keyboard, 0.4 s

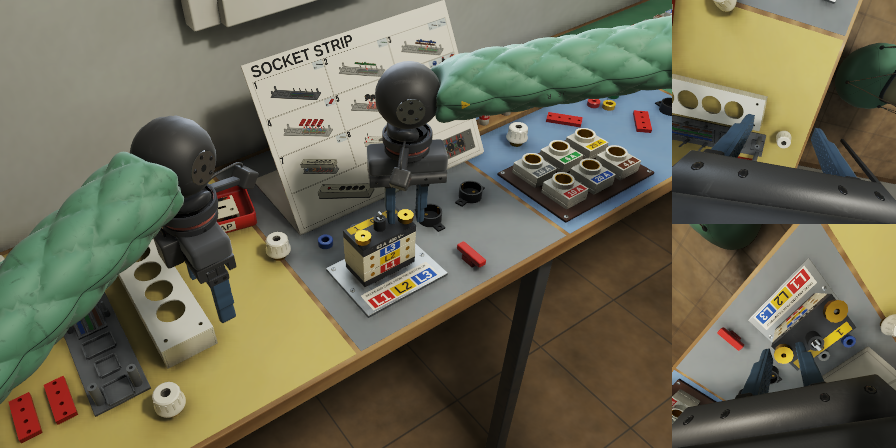R 74 641 731, 0 100 0, -100 0 -4, 33. L -192 590 539, 0 100 0, 55 0 -83, 80. Camera 747, -3 67 74, 100 5 0

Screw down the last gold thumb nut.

R> f1 q48
